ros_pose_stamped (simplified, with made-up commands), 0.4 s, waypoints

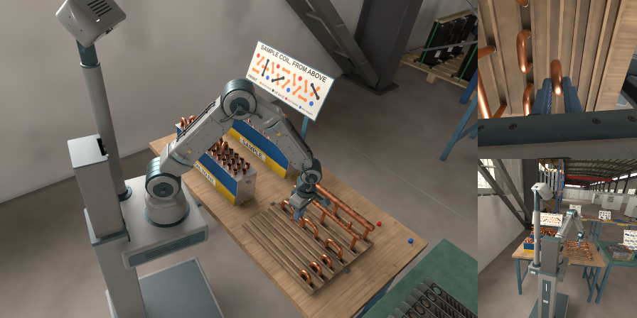R 497 -215 125, -1 0 -100, -95 -32 1, 15. Base. Camera -142 -850 1097, 38 67 -64, 89 -45 6
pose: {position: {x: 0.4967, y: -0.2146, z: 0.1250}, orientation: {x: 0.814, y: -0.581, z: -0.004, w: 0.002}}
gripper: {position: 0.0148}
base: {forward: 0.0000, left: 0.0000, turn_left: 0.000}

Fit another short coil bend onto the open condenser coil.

pose: {position: {x: 0.4518, y: -0.0775, z: 0.1852}, orientation: {x: 0.901, y: -0.434, z: -0.005, w: 0.000}}
gripper: {position: 0.0000}
